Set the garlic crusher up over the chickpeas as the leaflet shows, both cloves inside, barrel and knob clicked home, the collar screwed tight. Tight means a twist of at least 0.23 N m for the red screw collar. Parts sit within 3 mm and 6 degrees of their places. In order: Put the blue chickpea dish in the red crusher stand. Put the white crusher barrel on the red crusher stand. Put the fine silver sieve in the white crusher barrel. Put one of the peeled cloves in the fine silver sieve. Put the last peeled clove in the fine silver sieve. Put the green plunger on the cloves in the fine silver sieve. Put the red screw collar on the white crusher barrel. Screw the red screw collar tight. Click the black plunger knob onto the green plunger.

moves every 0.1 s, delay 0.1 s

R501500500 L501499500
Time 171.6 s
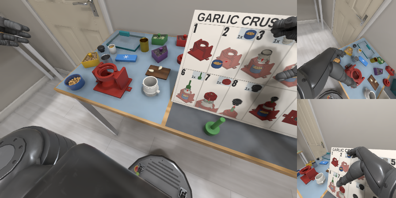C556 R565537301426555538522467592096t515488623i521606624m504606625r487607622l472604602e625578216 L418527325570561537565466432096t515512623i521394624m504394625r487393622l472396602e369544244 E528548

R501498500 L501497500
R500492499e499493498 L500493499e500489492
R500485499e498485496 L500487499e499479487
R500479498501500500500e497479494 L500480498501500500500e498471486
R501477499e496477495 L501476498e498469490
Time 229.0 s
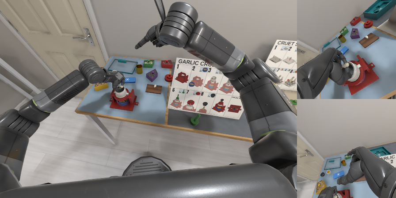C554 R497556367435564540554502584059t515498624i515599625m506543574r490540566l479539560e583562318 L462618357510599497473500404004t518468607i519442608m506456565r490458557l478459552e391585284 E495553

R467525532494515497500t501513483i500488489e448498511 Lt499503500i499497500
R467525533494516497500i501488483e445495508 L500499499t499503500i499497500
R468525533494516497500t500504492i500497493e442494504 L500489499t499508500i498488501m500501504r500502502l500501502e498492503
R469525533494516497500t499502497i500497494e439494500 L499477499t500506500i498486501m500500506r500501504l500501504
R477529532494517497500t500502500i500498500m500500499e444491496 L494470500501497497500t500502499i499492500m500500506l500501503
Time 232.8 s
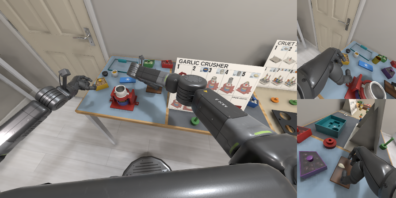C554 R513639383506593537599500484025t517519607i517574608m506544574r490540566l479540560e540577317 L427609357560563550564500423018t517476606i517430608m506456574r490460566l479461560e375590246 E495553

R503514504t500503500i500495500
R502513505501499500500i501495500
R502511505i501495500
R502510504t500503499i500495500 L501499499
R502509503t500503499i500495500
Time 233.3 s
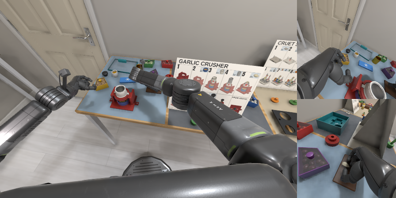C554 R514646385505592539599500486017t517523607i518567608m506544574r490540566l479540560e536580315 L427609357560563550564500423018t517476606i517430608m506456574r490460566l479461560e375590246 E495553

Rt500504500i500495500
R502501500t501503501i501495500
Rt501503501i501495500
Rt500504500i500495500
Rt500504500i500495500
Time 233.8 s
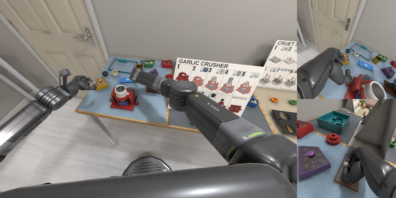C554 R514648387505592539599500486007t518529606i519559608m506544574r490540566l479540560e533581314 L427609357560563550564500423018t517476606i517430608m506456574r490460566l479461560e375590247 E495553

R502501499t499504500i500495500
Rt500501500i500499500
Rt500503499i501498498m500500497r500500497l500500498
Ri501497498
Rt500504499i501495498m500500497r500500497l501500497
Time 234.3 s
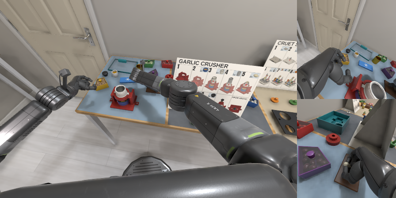C554 R514648387505592539599500486004t518532606i519557608m506544572r490540565l478540558e533581314 L427609357560563550564500423018t517476606i517430608m506456574r490460566l479461560e375590246 E495553

R502499499t499502499m500500497r500500497
R502488499500499501500m500500497r500500497l501501498
R501476499500498501500m500500497r500500497l500500498
R500464498500493500500t500501499i500496498m500500497l500500498
R499460496500487500500t500500499r500501499l500501498e536481513
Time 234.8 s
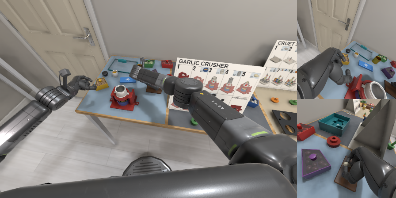C554 R514642386504592539599501488003t518533606i519558608m506544568r490540560l479540555e537579315 L427609357560563550564500423018t517476606i517430608m506456574r490460566l479461560e375590246 E495553

R498460495500483500500m500501500l500501500
R497466495500482500500t500501499m500500501
R493472494500481500500t500502499
R490476492500481500500
R485481489500481500500t500501499m500500501l500499500
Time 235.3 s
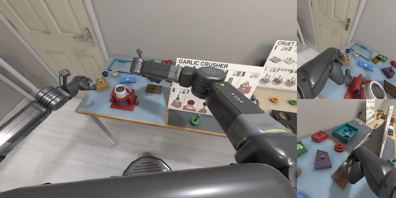C554 R510625384492592538598500519003t518532606i518557608m507544567r490541560l479541554e554571320 L427609357560563550564500423018t517476606i517430608m506456574r490460566l479461560e375590246 E495553

R481486486500481500500
R478490484500480500500r500500501e507492502
R476493483500480500500e506493501
R474495482500481500500e501495501
R474495482500481501500
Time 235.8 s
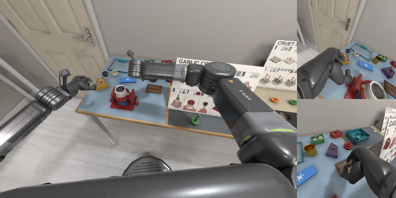C554 R499619377480592533586500552004t518532606i518557608m507544568r490541561l478540554e560567321 L427609357560563550564500423018t517476606i517430608m506456574r490460566l479461560e375590246 E495553

R474495483500481501500
R475494483500481500500
R474495482500481500500
R473495482500481500500e497495501
R473495482500481501500e497494501
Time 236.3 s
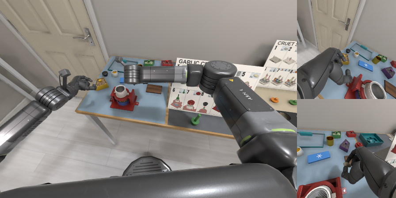C554 R484617368470592525563500577004t518532606i518557608m507544568r490541561l478540554e560566322 L427609357560563550564500423018t517476606i517430608m506456574r490460566l479461560e375590246 E495553

R474494483500481501500
R475495483500481500500
R474495483500481500500
R474494483500480500500
R474494483500481501500e494495501
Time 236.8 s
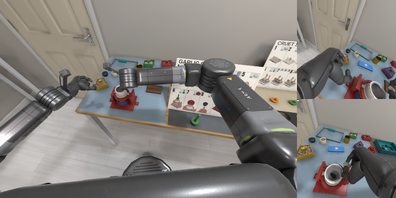C554 R470615359463592513534500594004t518532606i518557608m507544568r490541561l478540554e558564322 L427609357560563550564500423018t517476606i517430608m506456574r490460566l479461560e375590246 E495553

R477495484500483501500e494494501
R481497486500485500500
R489504492500491500500
R496512497500496501500
R500511499
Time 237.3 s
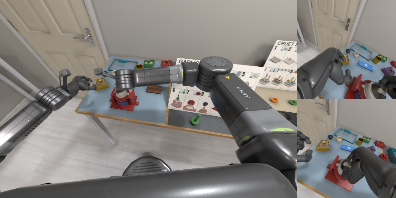C554 R460615353461592504510500599004t518532606i518557608m507544568r490541561l478540554e555563322 L427609357560563550564500423018t517476606i517430608m506456574r490460566l479461560e375590246 E495553

hold
R502499499
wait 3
Lt500501501i500499502
Lt501506509i499492511
Lt502518517i498479517
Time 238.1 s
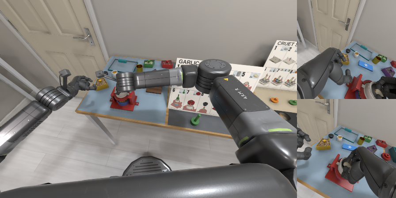C554 R460617353460592504509500600004t518532606i518557608m507544568r490541561l478540554e556565322 L427609357560563550564500423018t517476606i517430608m506456574r490460566l479461560e375590246 E495553

Lt499529515i499472512
Lt499527507i500479504
Lt497517500i500487499
Lt498508499i500494499
hold
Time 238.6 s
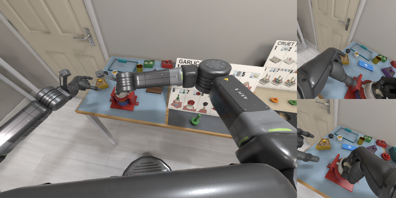C554 R460617353460592504509500600004t518532606i518557608m507544568r490541561l478540554e556565322 L427609357560563550564500423068t516509624i515397624m506456574r490460566l479461560e375590246 E495553

hold
R501500499i501498499 Lt500492502i500504502
R501502499t500499500i500499500 Lt500487502i500509501
Ri500501500 Lt500486501i500512501
Rt500498500i500502500 Li500512500
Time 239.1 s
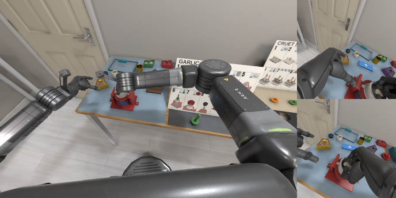C554 R460618353460592504509500600004t518532606i519558608m507544568r490541561l478540554e556565322 L427609357560563550564500423062t515506624i515401625m506456574r490460566l479461560e375590246 E495553

Rt500497500i500502499 Li500512500
R501498499t500496501i500503500 L502499497i500512500
R503489498t498490502i498510500m500500502r500500502l500500502 L505499486501502500500t500498498i500505500
R506478498501500500500t498489502m500500504l500499503 L511499474501505501500t500492500i500505500
R510469500501501501500t499494500m500500505r500500502l501499504e509482503 L521499464500507501500t500499500i500502500e490486481
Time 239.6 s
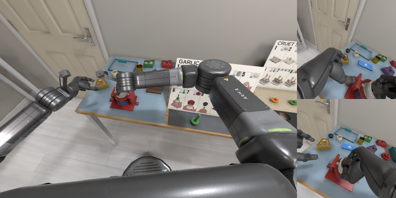C554 R460617352460592503509501600012t518526607i518564608m507544569r490541561l478540555e556565322 L428609355560562550563500423043t515495624i515419625m506456574r490460566l479461560e374590244 E495553

R514464503501502502500t500502499r500500502e513480502 L533498461500509500500t500495500i500507499m500500498r500500499l500500499e493489485
R520462510502504505500t500504499e520483501 L544499468500510500500t500499500i500501500m500501500r500500501l500501500
R525461516503506508500m500500501r500500502l500500501e526488499 L550499477500509500500t500496500m500500501r500500501
R528461521503508510500e528488498 L555500482499509500500t500496500m500500501
R529460522503509511500t500501500r500499501 L555499484499509500500t500495500
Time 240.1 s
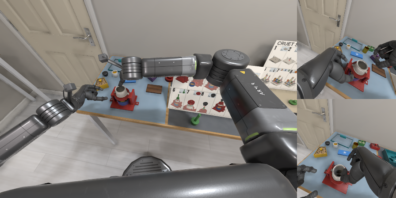C554 R468599357455589509515498599018t517523606i517570608m507544574r490541564l479539559e565557323 L445609339567563541551501414035t515489624i515423625m506457574r490460566l479461560e374590240 E495553

R529461522503510511500r500499501 L555500485500509500500t500498500i500503500r500500499l500499500
R528460521504509511500 L553498485500509501500t500494499i500508499m500500497r500500497l500499498
R528460521504509511500e525491493 L555499483500509500500t500499500i500499500m500499500r500500499l500499500e530526522
R529461521504509511500e524491493 L555499484500509500500i500497500m500500501r500500501l500500501e532524522
R529460521504509512500e522491493 L555499484500509500500e535524522
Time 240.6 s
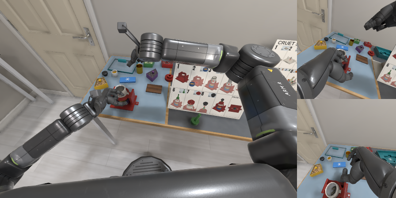C554 R481579368441578522531497595017t517525606i517570608m507544574r491540566l479539559e579552320 L473609330572563529537500407027t515483624i515426625m506456573r490460565l478461559e386604250 E495553

R529462521504509511500 L554500484500509501500e537523522
R527463520503509511500 L554499484500508501500e539520522
R525464519503509510500 L555499484500508500500e542518521
R519472515503507508500 L554499484500509500500e542516519
R514480510502505505500 L553500484500509500500e542514518
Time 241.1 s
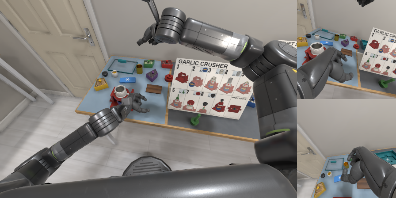C554 R494559380432564537547499588017t517525606i517570608m507544574r491540566l479539559e588548316 L501610322575564518523501403030t515484624i515423625m506457574r490460566l478461560e406616261 E495553

R506489504501502503500 L553499484500509500500e543510517
L554499484500509500500e544508515
L553499484500508500500e543505514
L553500485500508500500
L553501491500509500500
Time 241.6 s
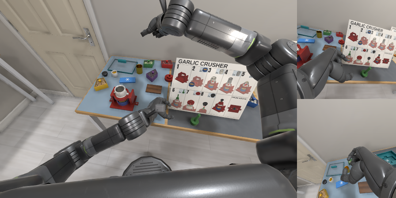C554 R498554383430559541550500586017t517525606i517570608m507544574r491540566l479539559e590547316 L529610314577564506507501400030t515484624i515423625m506457574r490460566l478461560e428621270 E495553

L553504499500510500500
R500499499 L546510512500509500500e529491517
L538516522500507500500e521489517
L527519520500504500500e514492511
L517519510500502499500e507495507
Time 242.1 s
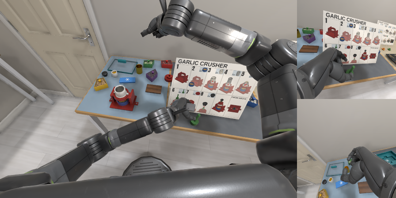C554 R498554383431559541550500586017t517525606i517570608m507544574r491540566l479539559e589547316 L554614316576565494492500400030t515484624i515423625m506457574r490460566l478461560e445619277 E495553

L507512502
hold
L499499499500500500500
hold
R499499499
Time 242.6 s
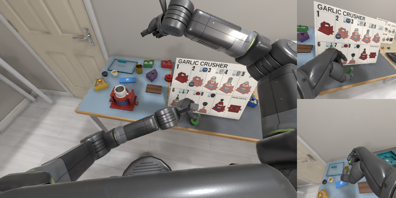C554 R498554383431559541550500586017t517525606i517570608m507544574r491540566l479539559e590547316 L559620318576564493490500400030t515484624i515423625m506457574r490460566l478461560e447617279 E495553

hold
hold
R498499498 L498499499
R497499498 L497499499
R497499498 L497499499
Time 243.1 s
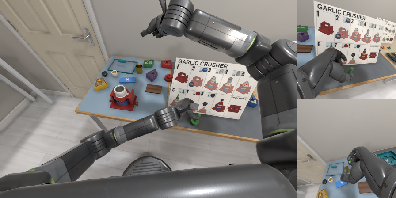C554 R498554383430559541550500586017t517525606i517570608m507544574r491540566l479539559e589547315 L559620318576564493490500400030t515484624i515423625m506457574r490460566l478461560e447617279 E495553

hold
hold
hold
L503504498t500495500i500504500e500497505
L507510498i500505500e500494509
L509513498t500495500i500505500e500492511
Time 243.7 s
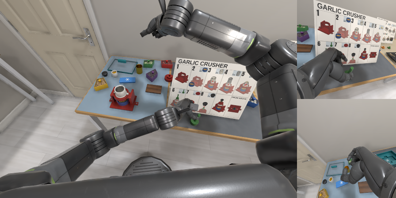C554 R497554383431559541550500586017t517525606i517570608m507544574r491540566l479539559e589547316 L559621318576564493490500400027t515482624i515425625m506457574r490460566l478461560e447617279 E495553

L509512498t500496500i500505500e501492510
L507511498t500496500i500504500e501494507
L506510498t500496500i500505500e502495505
L505509498t500496500i500505500e502496504
L505508498t500496500i500505500e503497504
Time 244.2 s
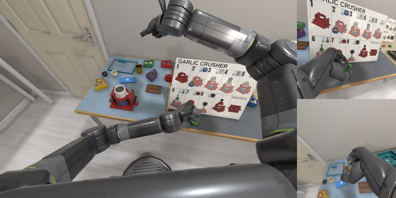C554 R497554383431559541550500586017t517525606i517570608m507544574r491540566l479539559e589547316 L564628317576564492490500400017t515476625i515432625m506457574r490460566l478461560e447614284 E495553

L503505499t500495500i500505500e502498503
Lt500495500i500505500
Lt499495500i500505500
Lt499496500i500505500
Lt500495500i501505500
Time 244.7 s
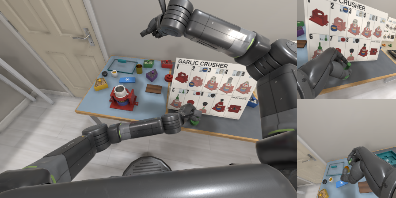C554 R497554383431559541550500586017t517525606i517570608m507544574r491540566l479539559e589547316 L565630317576564493490500400006t515469625i516439626m506457574r490460566l478461560e448613285 E495553

Lt500495500i501506500
Lt501496498i501505498
Lt501488496i502512495m500500497r500500498l501500498
Lt502480492i503519491r500500497
Lt502478492i503520492m500500497r500500497l501500497
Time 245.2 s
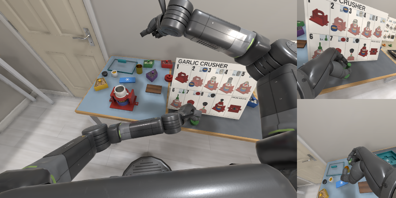C554 R497554383430559540550500586017t517525606i517570608m507544574r491540566l479539559e589547316 L565630317576564493490500400002t515466624i516443625m506456573r490460565l479461559e448613285 E495553

Lm500500497r500500497
Lm500500497r500500497l501500497
L499496499i504520491m500500497r500500497
L498486499m500500497r500500497l500500498e498491510
L494475500t503479492m500500497r500499497l500500498e494483519
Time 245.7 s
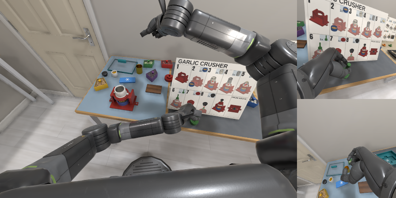C554 R497554383431559541550500586017t517525606i517570608m507544574r491540566l479539559e589547316 L565629317576564493490500400001t514466624i516443625m506456568r490460560l479461555e448613285 E495553

L482470502e484483519
L469471503500499500500m500500497r500499498l500499498e473487513
L457473504e462489508
L451476505500499499500e456488504
L449479506500499500500i503519492m500499498r499499499l500499499e455490500
